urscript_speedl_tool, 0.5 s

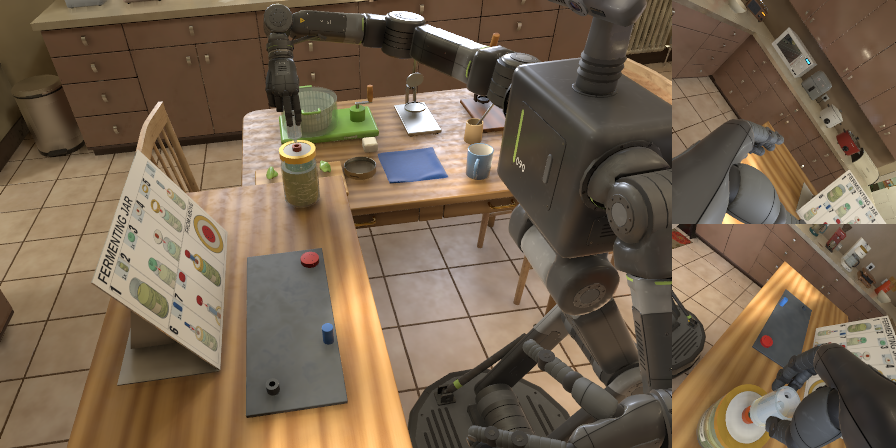R -134 574 1155, 0 100 0, 9 0 -100, 26, tips 15 25 124, 25 66 125, 6 68 125, -10 43 56, -22 42 51. L 155 479 312, -75 9 66, 63 -19 75, 96, tips 15 12 123, 21 -106 124, 4 -106 125, -13 -107 122, -28 -104 102. Base. Camera 1718, -3 62 78, 100 5 0

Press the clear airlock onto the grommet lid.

speedl(in_tool([0.005, 0.002, 0.042, 0.00, -0.02, 0.00]), a=5) # right
rq_move(225) # right
set_thumb([0.000, 0.000, 0.000]) # right
set_index([0.000, 0.000, 0.000]) # right
set_middle([0.000, 0.000, 0.000]) # right
set_ring([0.000, 0.000, 0.000]) # right
set_little([0.000, 0.000, 0.000]) # right
speedl(in_tool([0.000, 0.000, 0.000, 0.00, 0.00, 0.00]), a=5) # left
rq_move(0) # left
set_thumb([0.000, 0.000, 0.000]) # left
set_index([0.000, 0.000, 0.000]) # left
set_middle([0.000, 0.000, 0.000]) # left
set_ring([0.000, 0.000, 0.000]) # left
set_little([0.000, 0.000, 0.000]) # left
set_base([0.000, 0.000, 0.000])
